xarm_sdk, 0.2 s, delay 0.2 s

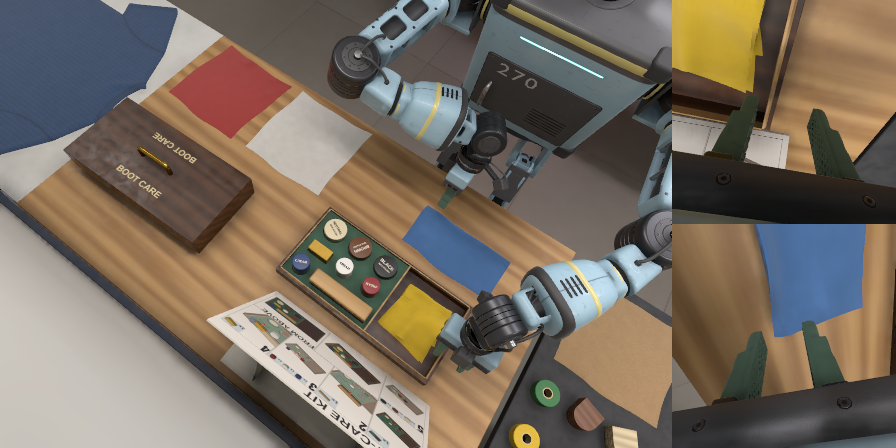R 342 -37 79, 26 -1 -97, 97 -6 25, 33. L 670 147 74, 20 0 -98, 4 100 1, 45. Base. Camera 926 -31 969, -37 -19 -91, -56 82 6
right.set_servo_cartesian([341.6, -37.3, 78.7, 165.2, -0.5, 86.6])
right.set_gripper_position(255)
left.set_servo_cartesian([670.4, 146.9, 73.7, 179.6, 11.7, 177.9])
left.set_gripper_position(349)
base.move(0.0, 0.0, 0.0)

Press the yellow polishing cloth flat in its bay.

right.set_servo_cartesian([341.5, -37.0, 78.7, 165.2, -0.4, 86.6])
left.set_servo_cartesian([663.1, 146.8, 57.1, 179.5, 8.5, 177.4])
